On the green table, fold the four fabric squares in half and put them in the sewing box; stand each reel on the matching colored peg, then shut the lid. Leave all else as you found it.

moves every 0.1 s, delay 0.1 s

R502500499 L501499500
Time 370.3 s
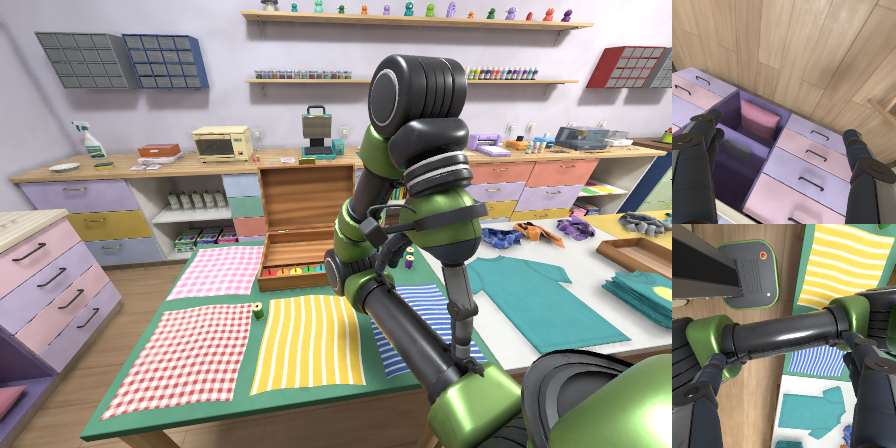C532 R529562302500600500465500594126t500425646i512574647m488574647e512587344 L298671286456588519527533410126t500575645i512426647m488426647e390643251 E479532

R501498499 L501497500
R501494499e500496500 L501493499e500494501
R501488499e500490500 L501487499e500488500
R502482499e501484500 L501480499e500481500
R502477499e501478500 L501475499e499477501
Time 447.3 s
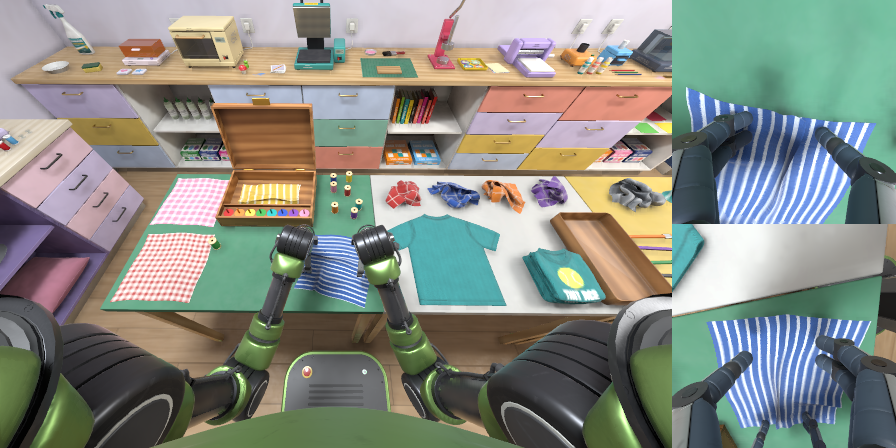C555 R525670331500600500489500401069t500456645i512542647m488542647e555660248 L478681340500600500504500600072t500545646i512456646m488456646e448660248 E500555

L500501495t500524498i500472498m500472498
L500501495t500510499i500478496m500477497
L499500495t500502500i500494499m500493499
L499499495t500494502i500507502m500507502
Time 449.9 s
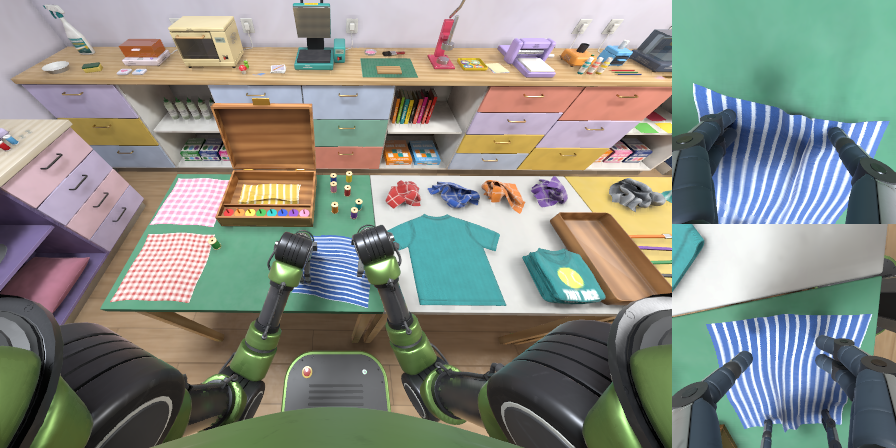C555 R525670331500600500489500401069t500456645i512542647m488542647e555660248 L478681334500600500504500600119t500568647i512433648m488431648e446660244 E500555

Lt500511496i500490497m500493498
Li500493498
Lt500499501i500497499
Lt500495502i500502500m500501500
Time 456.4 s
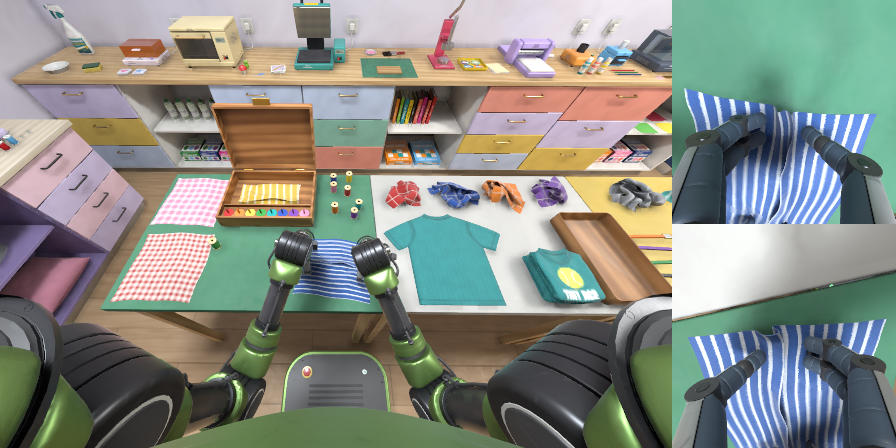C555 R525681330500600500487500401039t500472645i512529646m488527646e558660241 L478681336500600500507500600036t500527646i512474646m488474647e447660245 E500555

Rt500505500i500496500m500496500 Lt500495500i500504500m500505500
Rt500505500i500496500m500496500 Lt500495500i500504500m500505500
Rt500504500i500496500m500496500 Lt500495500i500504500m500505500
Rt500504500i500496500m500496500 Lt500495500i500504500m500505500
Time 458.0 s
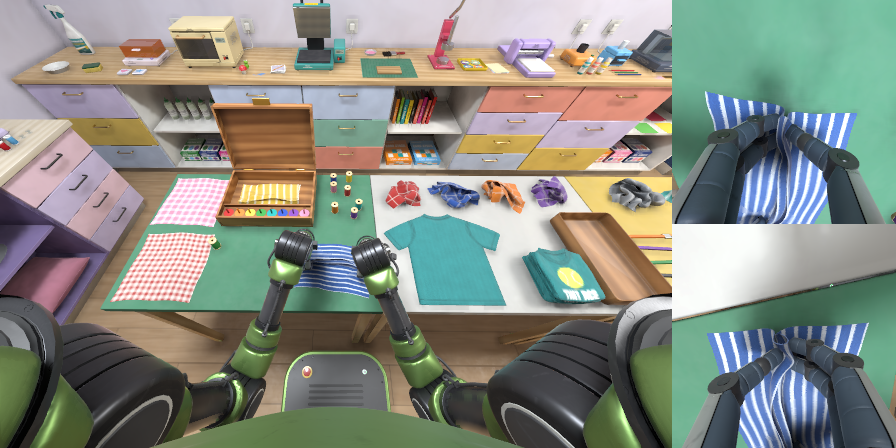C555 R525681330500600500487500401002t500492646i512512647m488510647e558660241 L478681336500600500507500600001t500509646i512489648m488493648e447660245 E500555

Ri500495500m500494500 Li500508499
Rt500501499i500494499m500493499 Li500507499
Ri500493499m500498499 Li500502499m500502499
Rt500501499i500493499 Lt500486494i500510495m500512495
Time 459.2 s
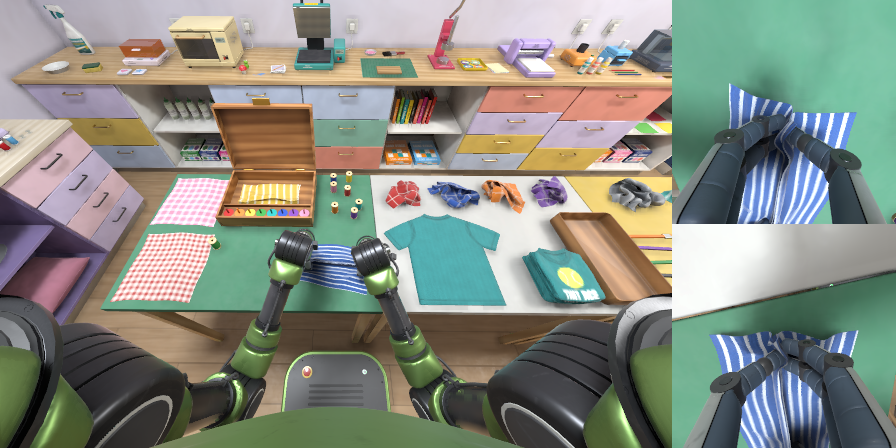C555 R525681330500600500487500401000t500494644i512505646m488505646e558660241 L478681336500600500507500600000t500508644i512494647m488495647e447660245 E500555

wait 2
R500500499 L499500500
R500499499 L499499500
R500496499 L499495500
R501492499 L499492499
R501487499t500530479 L500487499t500471481
R500484499 L500484499
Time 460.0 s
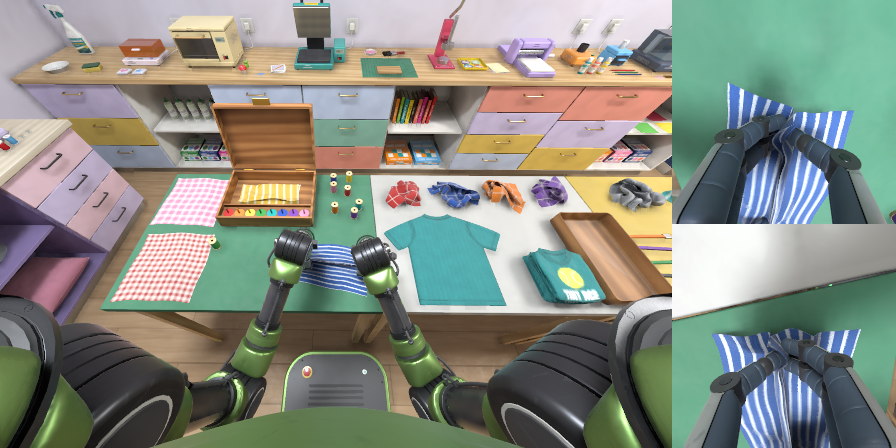C555 R525679329500600500487500401000t500494644i512505646m488505646e558660242 L478680335500600500507500600000t500508644i512494647m488495647e447660246 E500555

R500481500 L500481500501500500500
R500480501501500500500 L500479500
R500479503501499500500 L500479500501499500500
R501480503 L500479500
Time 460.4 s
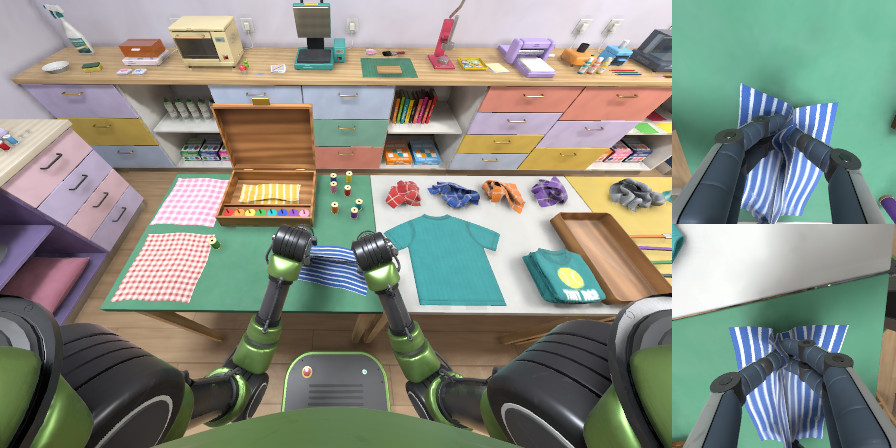C555 R525674330500600500487500401000t500494644i512505646m488505646e557660244 L478674336500600501507499600000t500508644i512494647m488495647e448660248 E500555

R501479504501499500500 L501479501501499500500
R501479505501499500500 L501479502501498500500
R500479505502498499500 L501479501501498500500
R500479505 L500479501501498500500
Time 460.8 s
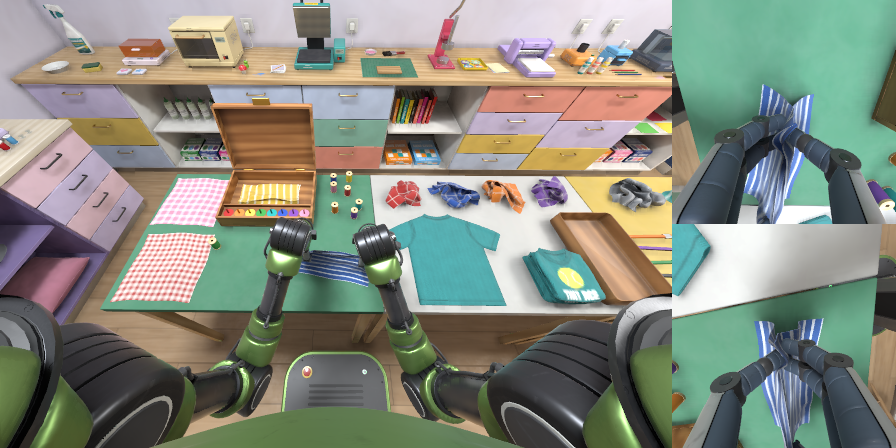C555 R525665332500600502489502401000t500494644i512505646m488505646e554660250 L479665336500600502505498600000t500508644i512494647m488495647e450659253 E500555

R501479505502499500500 L500479501502498500500
R501479506501499500500 L501479502502498500500
R501479506501498500500 L501480503502498500500
R501479507502499500500 L501480504
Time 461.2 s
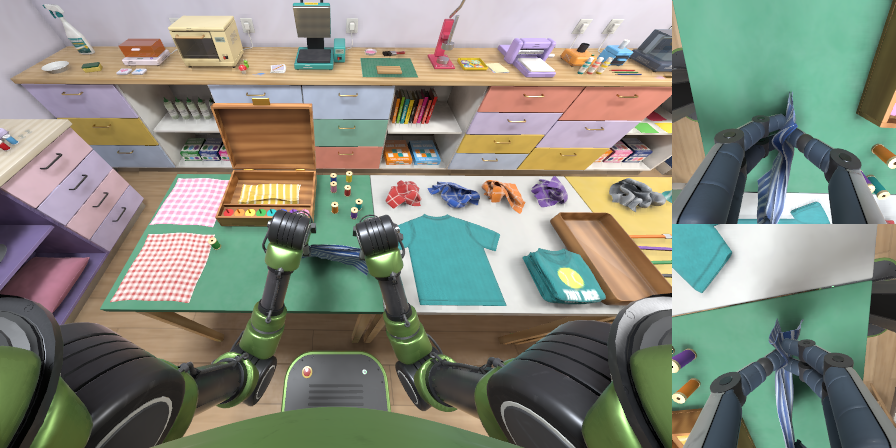C555 R525659334500600504491504401000t500494644i512505646m488505646e552659254 L479659337500600504503496600000t500507643i512494647m488495647e452659257 E500555

R501481508502499500500 L500481505501498500500
R500482510502499500500 L500482506502498500500
R500483512502499500500 L500483509
R500484513502499500500 L500484511502499500500
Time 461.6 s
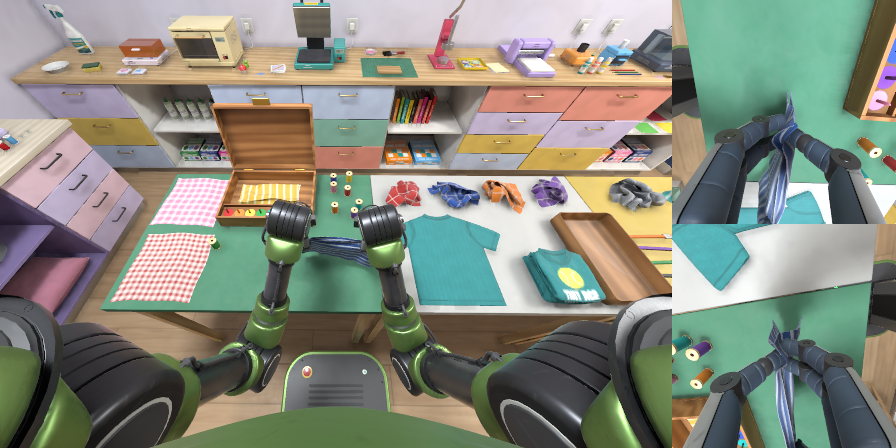C555 R525651337500600506492506400000t500494644i512505646m488505646e549658262 L479651340500600506500494600000t500507643i512494647m488495647e455657264 E500555

R501485514502499500500 L500485513502499500500
R501486515502500500500 L500486513503499500500
R501487516503500500500 L501487513
R500487516 L501486513503499500500
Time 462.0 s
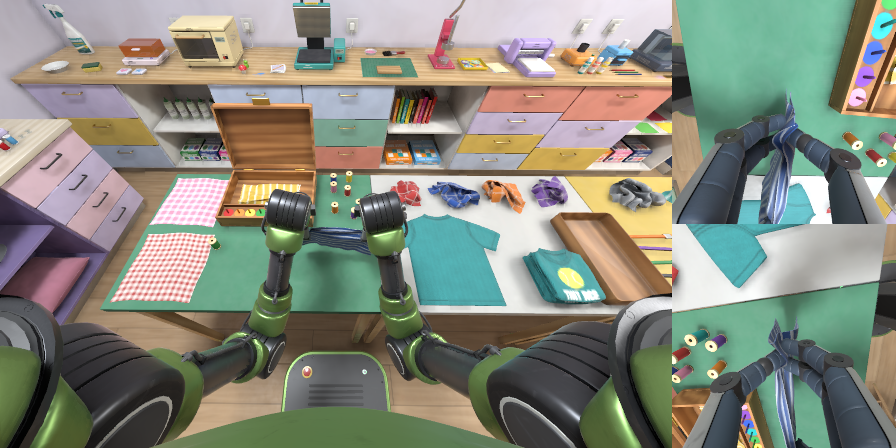C555 R526645343500600508493508401000t500494644i512505646m488505646e546656269 L479646344500600509499491600000t500507643i512494647m488495647e457656270 E500555

R500487515502499500500 L500486513
R501486515503499500500 L500486514503499500500
R501487514 L500488513
R501488513502500500500 L500488512502499500500
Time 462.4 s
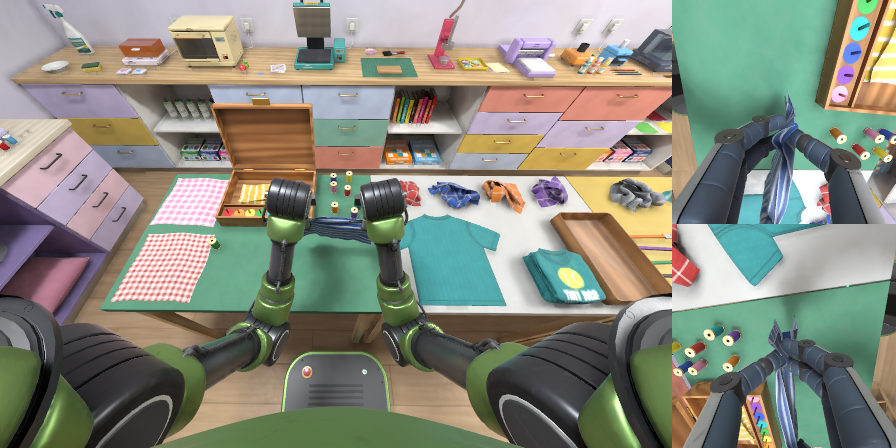C555 R526641349500599512494512401000t500494644i512505646m488505646e545654274 L480641350500599512498488599000t500507643i512494647m488495647e459654275 E500555

R500490510502500500500 L500490509502499500500
R500492508 L500492507
R500494505 L500495504
R500496503 L500496502
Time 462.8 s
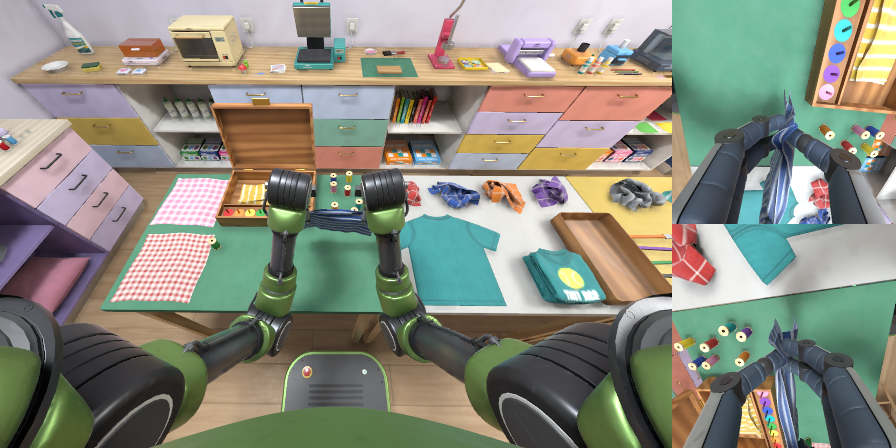C555 R526637353500599514494513401000t500494644i512505646m488505646e544652278 L480638353500599513497487599000t500507643i512494647m488495647e461652279 E500555

R500498501 L500497501
hold
hold
hold
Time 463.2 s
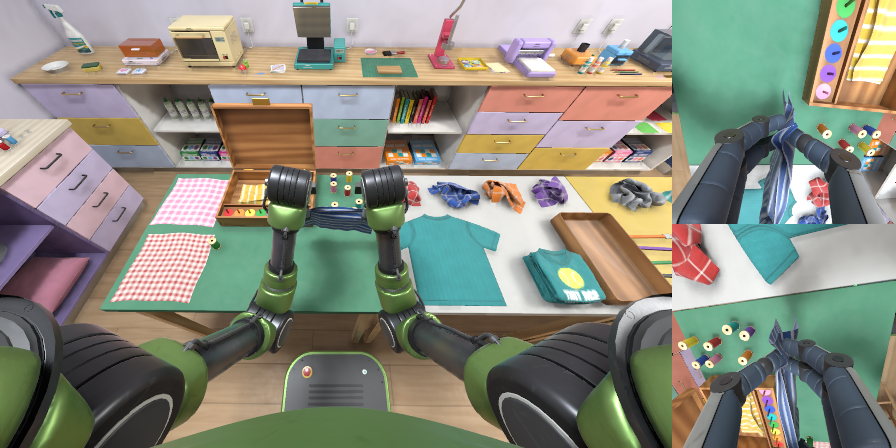C555 R526637354500599514494514401000t500494644i512505646m488505646e544652279 L480637354500599513497487599000t500507643i512494647m488495647e461652279 E500555

hold
B500502500
B500510500
B500522500
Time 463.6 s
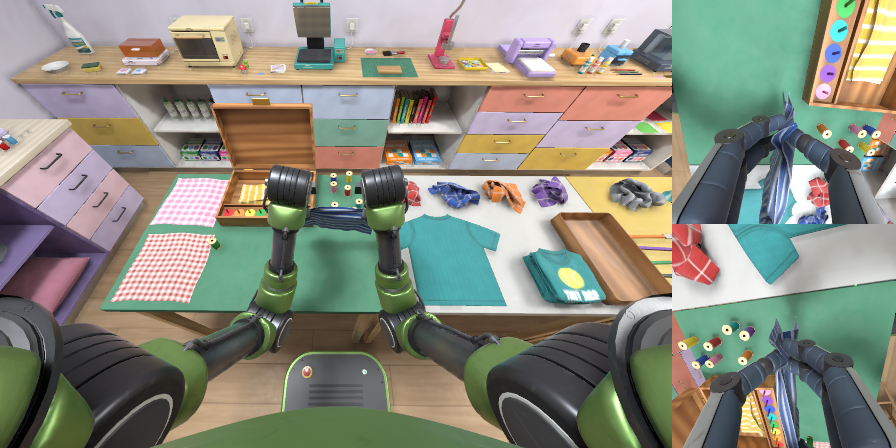C555 R526637354500599514494514401000t500494644i512505646m488505646e543652279 L480637354500599514497486599000t500507643i512494647m488495647e460652279 E500555

L496500499501500499500 B500534500
B500544500
B500553500
B500559500
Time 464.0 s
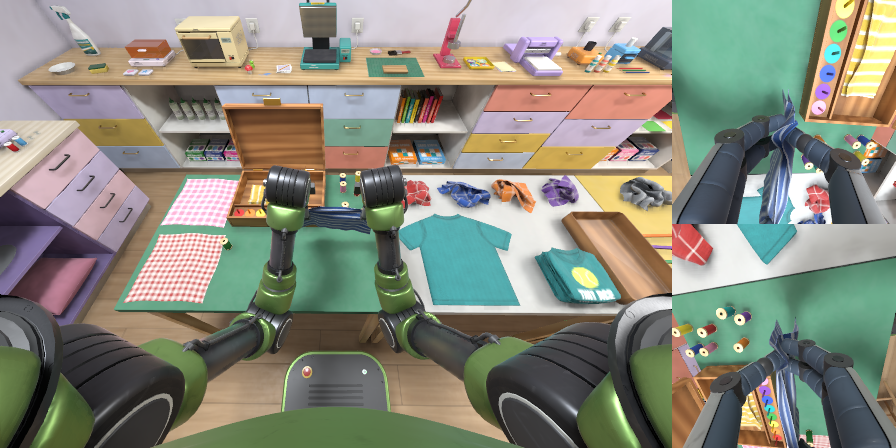C555 R525637354500599514494514401000t500494644i512505646m488505646e539652279 L479637354500599514497486599000t500507643i512494647m488495647e456652279 E500555

B500562500
B500563500
B500563500
B500560500
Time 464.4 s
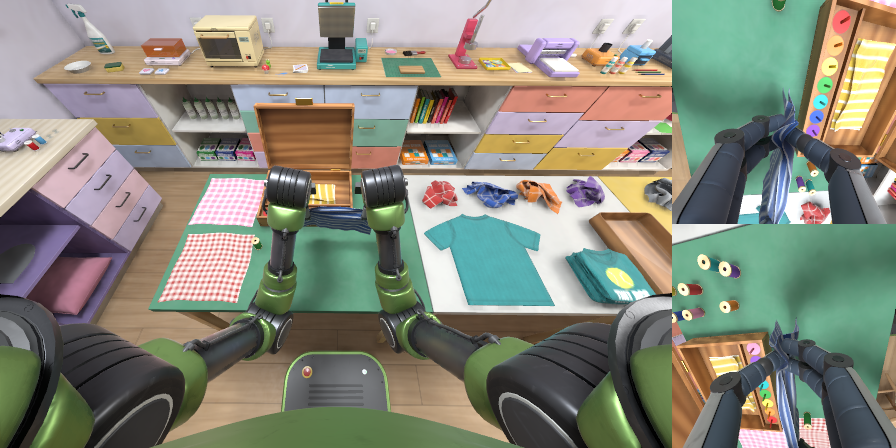C555 R526637354500599514494514401000t500494644i512505646m488505646e540652279 L480637354500599514497486599000t500507643i512494647m488495647e457652279 E500555

B500554500
B501546500
B501537500
B500526500
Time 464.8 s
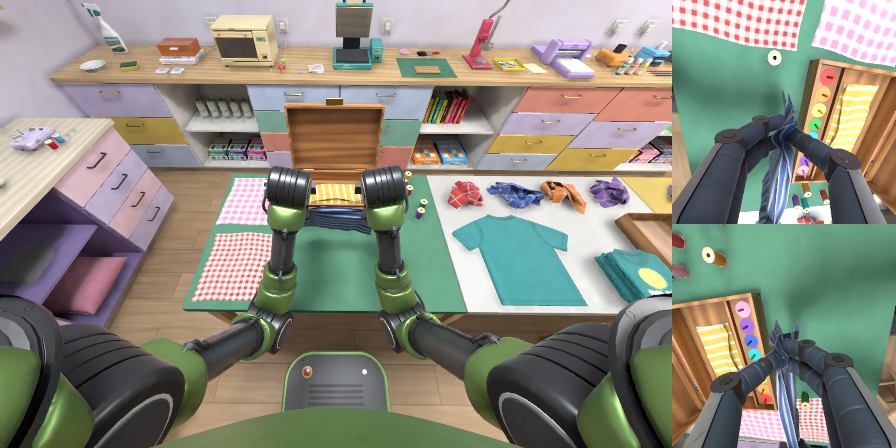C555 R527637354500599514494514401000t500494644i512505646m488505646e545652279 L480637354501599514497486599000t500507643i512494647m488495647e462652279 E500555

B499514500
hold
hold
hold
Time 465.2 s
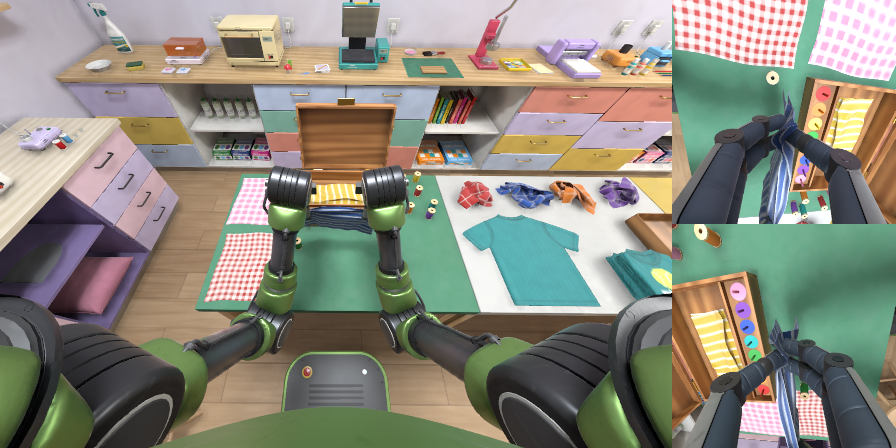C555 R527637354500599514494514401000t500494644i512505646m488505646e545652279 L480637354500599514497486599000t500507643i512494647m488495647e462652279 E500555

hold
hold
hold
hold
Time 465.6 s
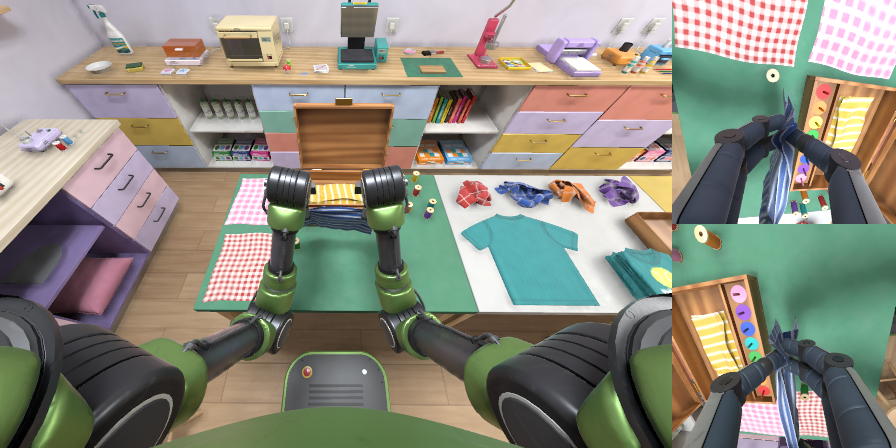C555 R526637354500599514494514401000t500494644i512505646m488505646e544652279 L480637354500599514497486599000t500507643i512494647m488495647e461652279 E500555

hold
hold
hold
hold
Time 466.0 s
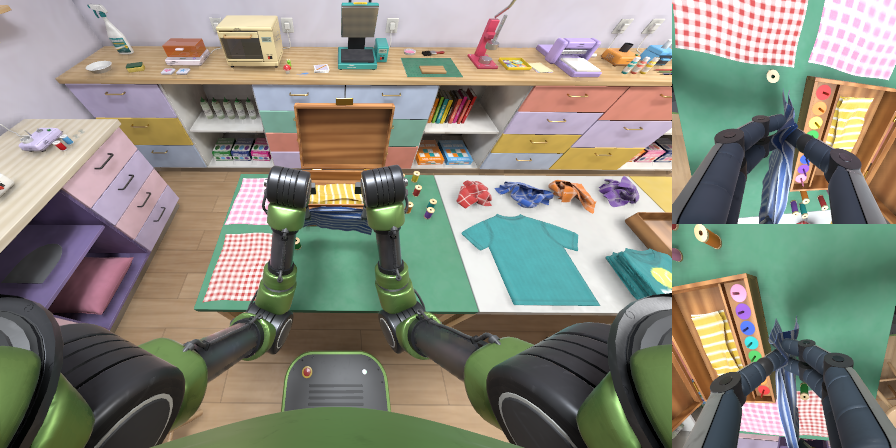C555 R526637354500599514494514401000t500494644i512505646m488505646e543652279 L480637354500599514497486599000t500507643i512494647m488495647e460652279 E500555

hold
R500499501 L500499501
R500499504 L500499504
R501499508 L501499508
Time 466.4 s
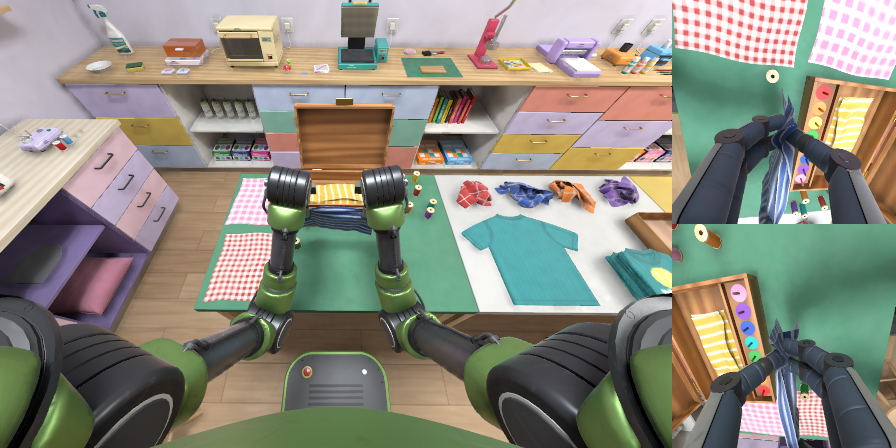C555 R526637355500599514494514401000t500494644i512505646m488505646e544652279 L480637355500599514497486599000t500507643i512494647m488495647e461652280 E500555

R501500513 L501499513
R502500518 L501500518
R502499523501500500500 L501499523501500500500
R502499527 L502499527
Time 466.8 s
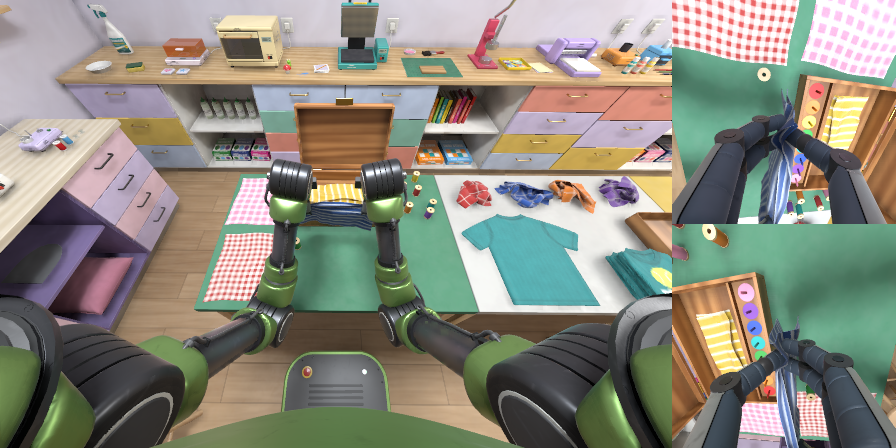C555 R527637361500599514494514401000t500494644i512505646m488505646e543650283 L480637361500599514497486599000t500507643i512494647m488495647e461650283 E500555

R502499531501501500500 L502499531
R503499533501501500500 L503499533501500500500
R503499534 L503499534
R503499533502500500500 L502499533
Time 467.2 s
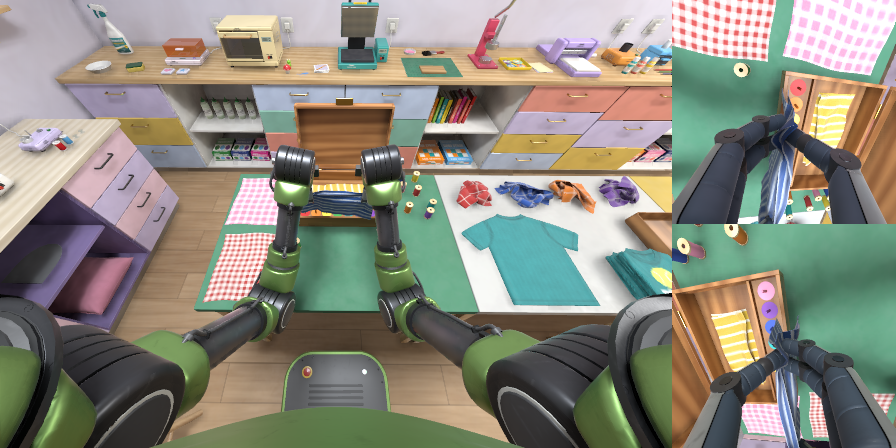C555 R527637373500599514493514401000t500494644i512505646m488505646e543646290 L481637373500599515497485599000t500507643i512494647m488495647e463646290 E500555

R502500532 L502499533502500500500
R502499532 L502499532
R502499532501501500500 L503499532
R503499533502501500500 L503500532
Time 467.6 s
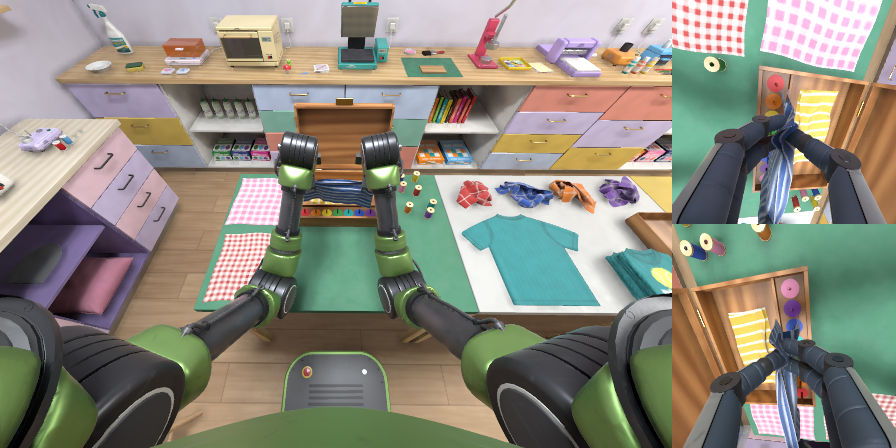C555 R528637385500599515493515401000t500494644i512505646m488505646e543642297 L482637386500599516497484599000t500507643i512494647m488495647e463641297 E500555

R503500533 L502500533501500500500
R502501533 L502501533502500500500
R501503533502500501500 L501502533
R501504532 L501504532502500500500
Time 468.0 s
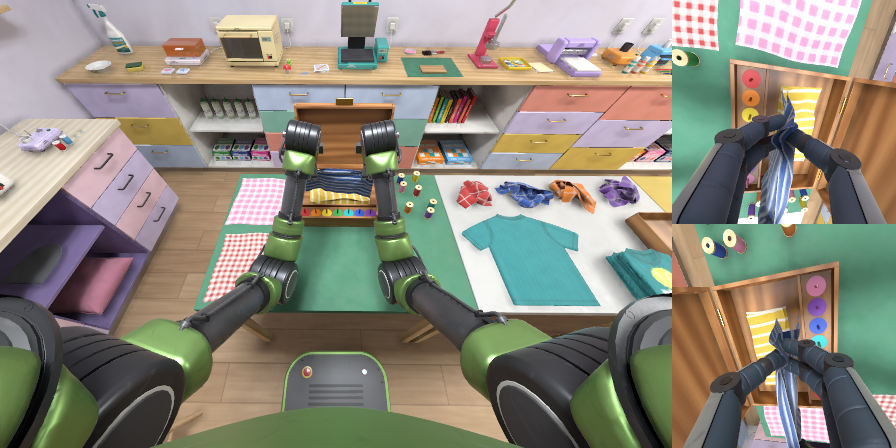C555 R529638398500599516493516402000t500494644i512505646m488505646e543637303 L483638398500599517497483599000t500507643i512494647m488495647e464636304 E500555

R501506531502500500500 L501505532502500500500
R501507531502500500500 L501507531502500500500
R500509531 L500509530502500500500
R500511530502500500500 L499511529502500500500
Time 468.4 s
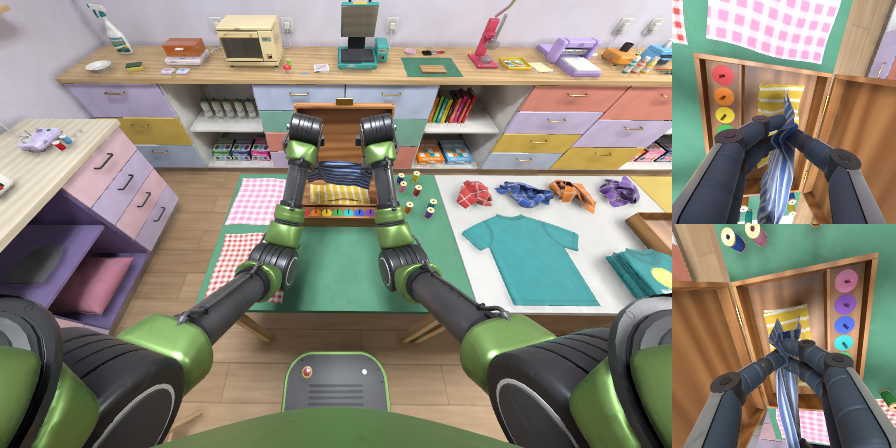C555 R530641410500598518493518402000t500494644i512505646m488505646e543632308 L484641410500598518497482598000t500507643i512494647m488495647e465631309 E500555

R500514529 L499514529502500500500
R500516527502501500500 L499517528502500500500
R500518525502501500500 L500518526
R500518522502500500500 L500518522
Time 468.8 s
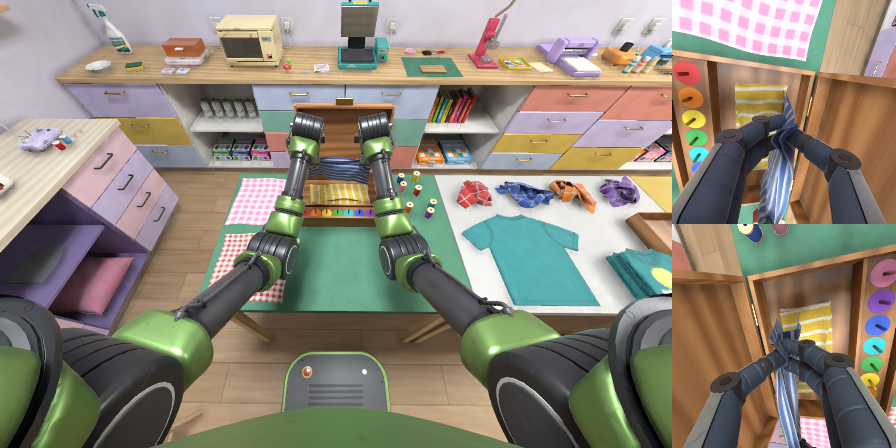C555 R530646419500598519492519402000t500494644i512505646m488505646e543628312 L483646420499598519497481598000t500507643i512494647m488495647e465627313 E500555

R501517518 L500517518
R500515514 L500515513
R500512510 L500512510
R500508507 L500508507
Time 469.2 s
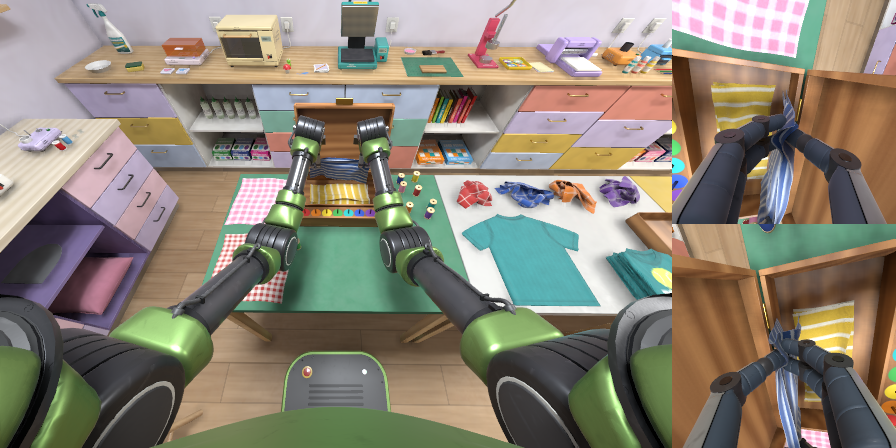C555 R530653427500598520492520402000t500494644i512505646m488505646e543624315 L484653427499598520497480598000t500507643i512494647m488495647e465622316 E500555

R500505504 L499505504
R500504501 L499503501
R500504499 L500503499501500500500
R500505497 L500505497
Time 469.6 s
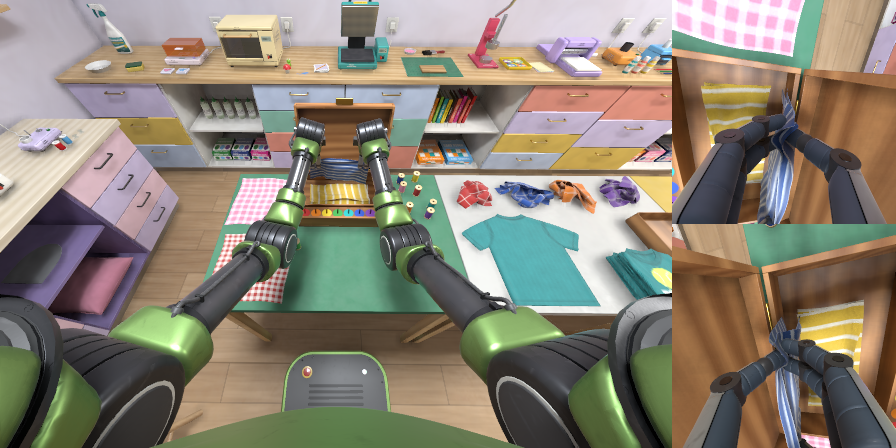C555 R530655428500598520492520402000t500494644i512505646m488505646e543623316 L484655428499598520497480598000t500507643i512494647m488495647e464621317 E500555

R500506495 L500507495
R500507492 L500507492
R500506489 L500507489
R500506487 L500506487
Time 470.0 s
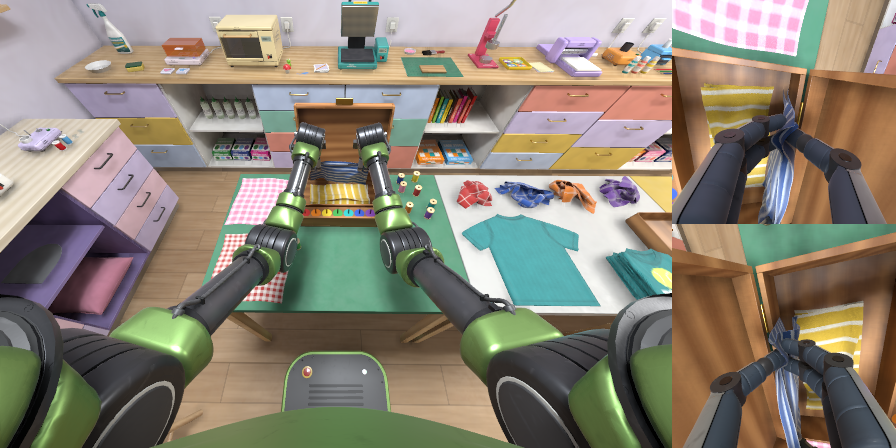C555 R530658426500598521492520402000t500494644i512505646m488505646e544626314 L484658426499598521497479598000t500507643i512494647m488495647e464624315 E500555

R500506487 L500506487
R500506488 L500506487
R500507488 L500506488
R500507488499500500500 L500508488499500500500
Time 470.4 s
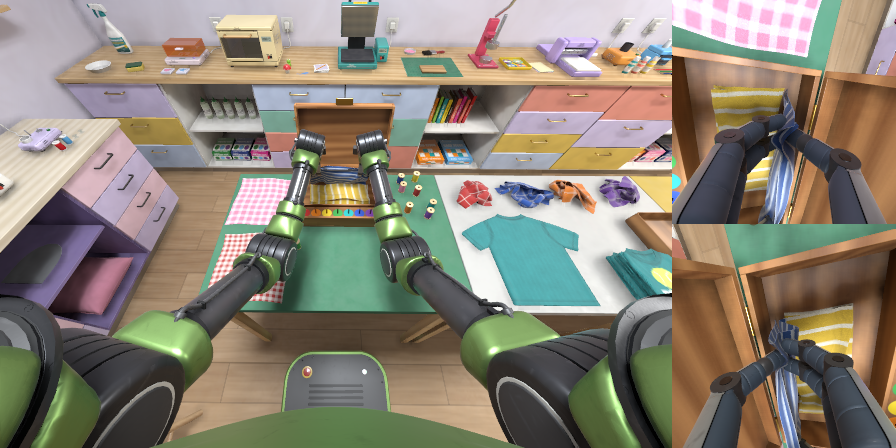C555 R530660422500598521492521402000t500494644i512505646m488505646e544629311 L484660423499598521497479598000t500507643i512494647m488495647e464628312 E500555

R500509488 L500508489
R500508489 L500508489
R500508489499500500500 L499508489499500500500
R500508489 L499508489
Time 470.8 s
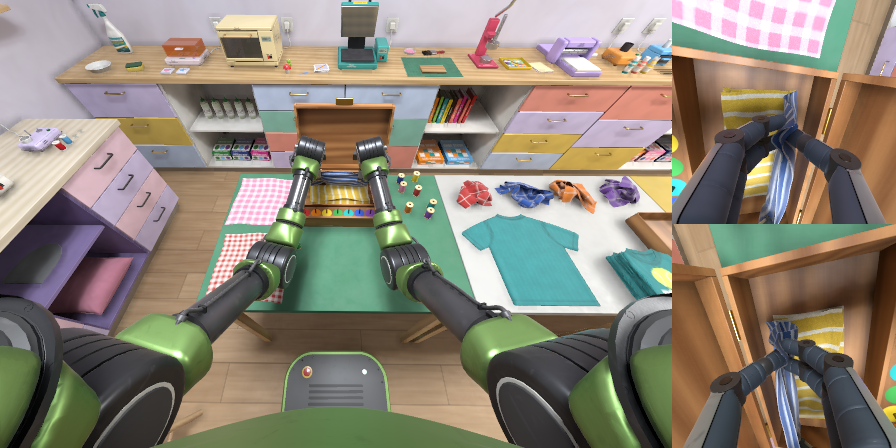C555 R529663418500598520492520402000t500494644i512505646m488505646e544633308 L484663419499598520497480598000t500507643i512494647m488495647e463631309 E500555

R500508489 L500508488
R501509489499500500500 L500508489499500499500
R501507489 L500508489
R500508489499500500500 L499508489499500500500
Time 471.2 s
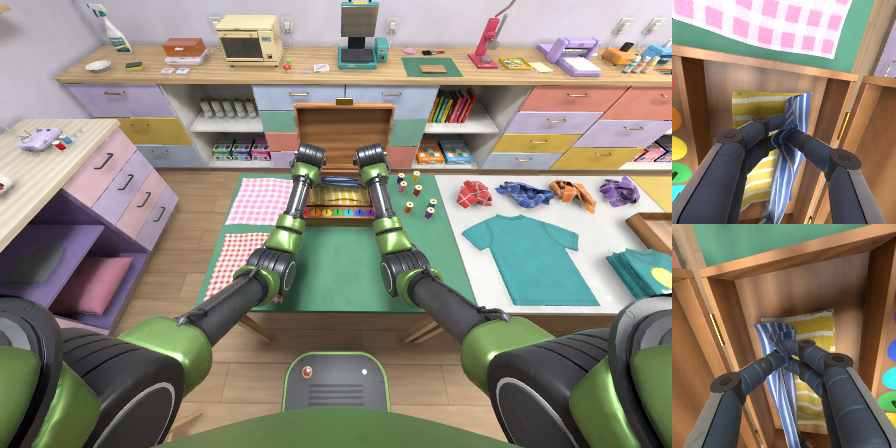C555 R530666415500598519493519402000t500494644i512505646m488505646e545636305 L484667415500598518497482598000t500507643i512494647m488495647e463634306 E500555

R500509488 L500508489
R500508489499500500500 L500508489499500500500
R500508489 L500508489499500500500
R500507489499500500500 L499508489499500500500
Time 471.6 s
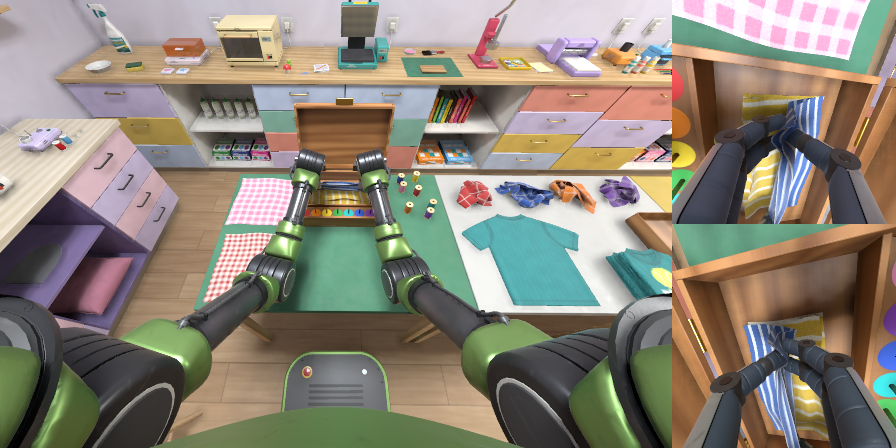C555 R530670411500598517493517402000t500494644i512505646m488505646e545639301 L484670411500598517497483598000t500507643i512494647m488495647e462638302 E500555

R500507489499500500500 L499508488499500500500
R500507488498500500500 L500507488498500500500
R500508488 L500507488
R500507489498500500500 L500507489498500500500
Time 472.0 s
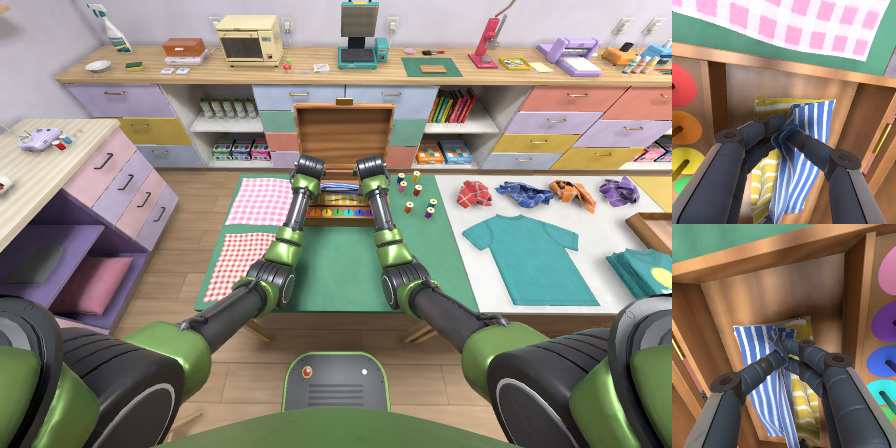C555 R530673407500599516493516401000t500494644i512505646m488505646e545641298 L483673407500599515497485599000t500507643i512494647m488495647e462640299 E500555

R500507490 L499507490
R500505492 L500504492499500500500
R500503494499500500500 L500503494
hold
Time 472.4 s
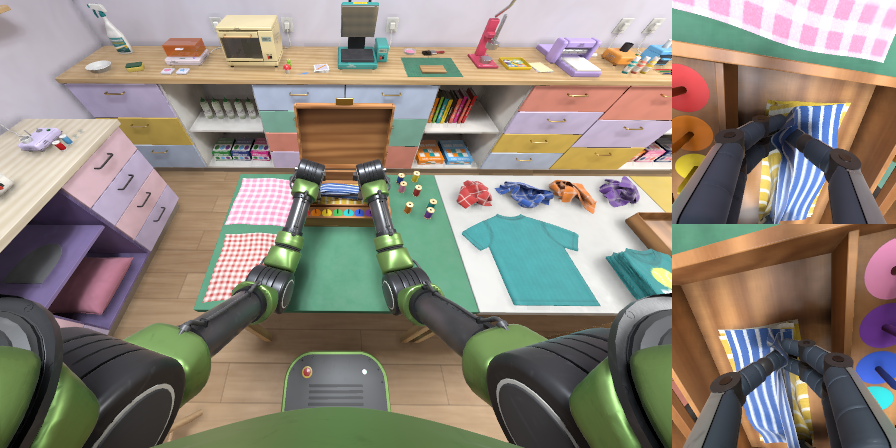C555 R530675404500599514493514401000t500494644i512505646m488505646e546643296 L483675404500599514497486599000t500507643i512494647m488495647e462641298 E500555

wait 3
Rt500527482i500478487m500477487 Lt500475485i500523487m500523487
Rt500511492i500492494m500492494 Lt500489494i500509494m500508494
Rt500492500i500508500m500509500 Lt500507501i500492499m500491499
Rt500485502i500514501m500515501 Lt500514502i500486500m500485500
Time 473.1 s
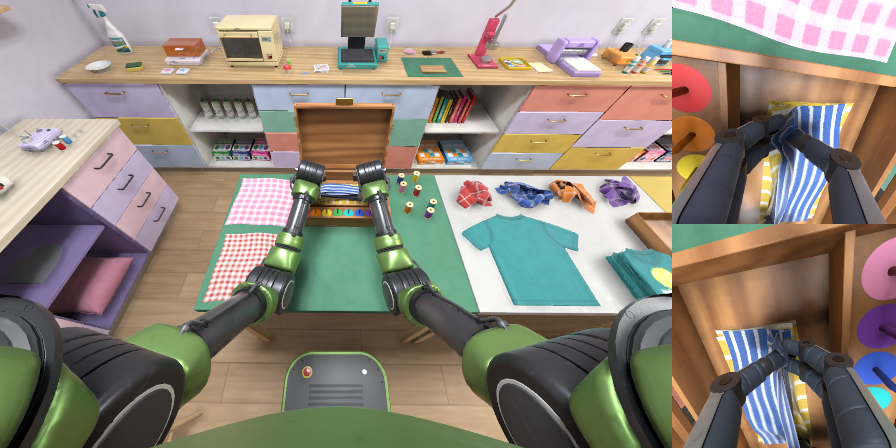C555 R529675404500599514493514401000t500494644i512506646m488505646e546643296 L483676404500599514497486599000t500507643i512494647m488495647e462642297 E500555

Rt500483502i500516501m500516501 Lt500516503i500485501m500485501
Rt500489502i500510501m500510501 Lt500511502i500490501m500490501
Rt500496500i500504500m500504500 Lt500503500i500496500m500496500
hold
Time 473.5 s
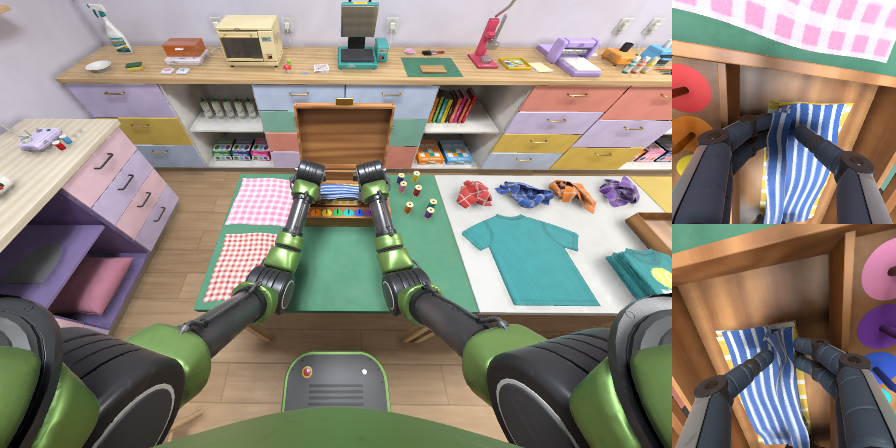C555 R530675404500599514493514401024t500478645i512519646m488520646e546643296 L483675404500599514497486599024t500522645i512481646m488480647e462641297 E500555

Rt500501500 Lt500499500
Li500498501
Ri500501501 Li500497501
hold
Lm500500501
Ri500501500 Li500497501
R500498498 L500499498
R500496498 L500497498
R500493498 L499493497i500497501
R500489497i500502500 L499488496
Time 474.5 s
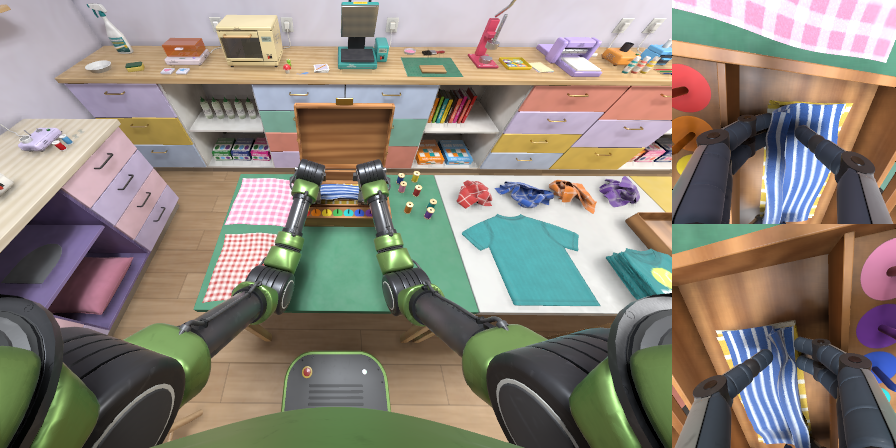C555 R530675403500599513493513401024t500479645i512520647m488520646e546643296 L483675404500599514497486599024t500521645i512481647m488480647e462642297 E500555

R500485497i500501500 L499485496i500497500
R500483496i500499500 L499483497i500499500
R501483496i500499500 L500483497i500501499
R501483496 L500483496i500502499
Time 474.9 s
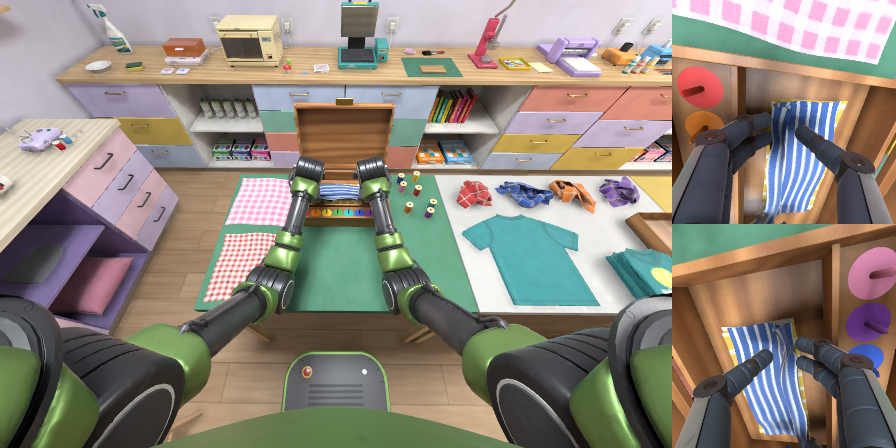C555 R530670403500599514493514401024t500479645i512520647m488520646e546642296 L483670403500599514497486599025t500521645i512478647m488480647e462641298 E500555

R501483496 L500483495
R500482496 L499482495
R500483496 L499483496
R500483496 L499483496
